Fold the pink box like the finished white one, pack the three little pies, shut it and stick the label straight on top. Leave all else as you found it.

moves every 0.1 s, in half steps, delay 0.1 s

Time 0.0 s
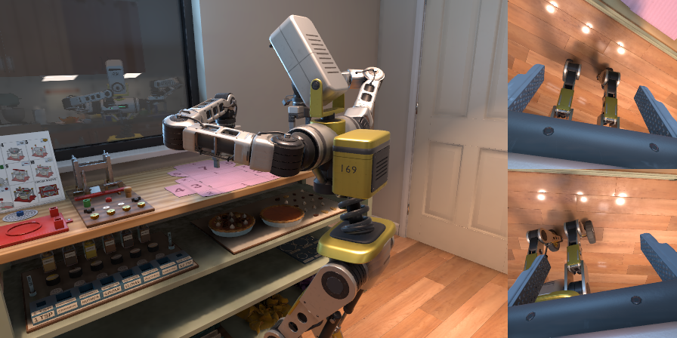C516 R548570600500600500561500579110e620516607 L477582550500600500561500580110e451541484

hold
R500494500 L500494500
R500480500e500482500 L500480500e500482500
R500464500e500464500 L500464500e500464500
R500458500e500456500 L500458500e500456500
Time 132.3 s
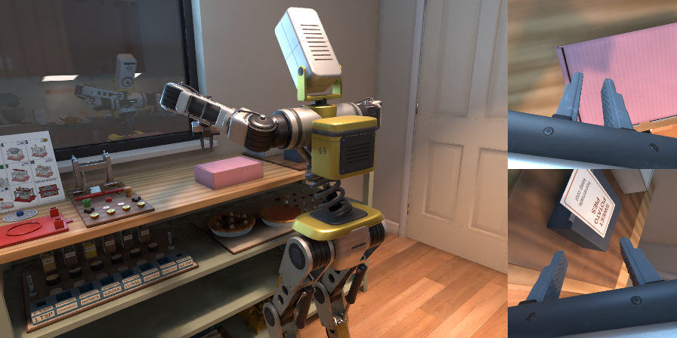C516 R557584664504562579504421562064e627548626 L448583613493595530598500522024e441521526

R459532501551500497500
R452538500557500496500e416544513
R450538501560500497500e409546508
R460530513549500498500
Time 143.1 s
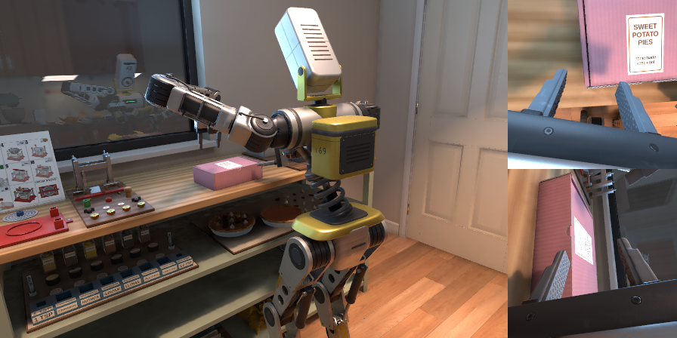C516 R500589603401513506487401501060e612550630 L454574588486593535592500538060e438514501

done
